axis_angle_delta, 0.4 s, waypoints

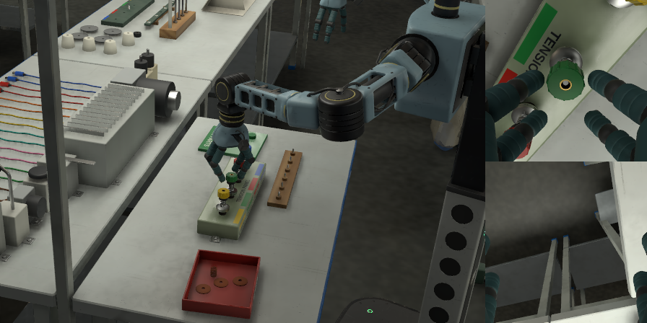R 426 -204 285, 0 0 -100, 0 100 0, 112, tips 19 -66 131, 19 66 131, -19 66 131, -19 -66 131. L 408 431 101, 0 0 -100, 63 77 0, 32, tips 19 24 131, 19 -24 131, -19 -24 131, -19 24 131. Base. Camera -331 1830 981, 40 -79 -47, -88 -48 6

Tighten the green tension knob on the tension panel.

right rotation: 0.71 -0.70 0.08 0.1
left position: 0.5 1.1 0.0; rotation: 0.00 0.00 1.00 38.3; gripper: 0.9; thumb: 0.0 -0.4 0.0; index: 0.0 0.4 0.0; middle: 0.0 0.9 0.0; ring: 0.0 -0.7 0.0
base: 0.0 0.0 0.0
